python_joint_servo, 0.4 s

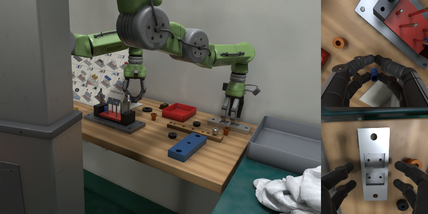R joints 38 11 53 26 144 110 -53, 477 -510 49, 0 0 -100, -94 35 1, 70, tips 18 -43 147, 18 43 147, -18 43 147, -18 -43 146. L joints -39 2 56 41 43 -124 9, 456 -100 84, 0 0 -100, -30 95 0, 0, tips 18 6 146, 18 -7 147, -18 -13 147, -18 14 147. Torso joints 758. Base. Camera -512 -383 388, 93 16 -32, 19 -98 7
right.servo_j([0.666, 0.184, 0.932, 0.461, 2.519, 1.920, -0.924])
right.gripper.move(0.070)
right.move_thumb(0.018, -0.043, 0.147)
right.move_index(0.018, 0.043, 0.147)
right.move_middle(-0.018, 0.043, 0.147)
right.move_ring(-0.018, -0.043, 0.146)
left.servo_j([-0.672, 0.042, 0.980, 0.723, 0.752, -2.168, 0.160])
left.gripper.move(0.000)
left.move_thumb(0.018, 0.006, 0.146)
left.move_index(0.018, -0.007, 0.147)
left.move_middle(-0.018, -0.013, 0.147)
left.move_ring(-0.018, 0.014, 0.147)
torso.move(0.758)
base.move(0.000, 0.000, 0.000)

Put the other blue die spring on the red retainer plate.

right.move_index(0.018, 0.044, 0.147)
left.servo_j([-0.683, -0.020, 1.019, 0.794, 0.799, -2.243, -0.110])
left.move_thumb(0.018, 0.004, 0.145)
left.move_index(0.018, -0.002, 0.145)
left.move_middle(-0.018, -0.006, 0.145)
left.move_ring(-0.018, 0.007, 0.145)
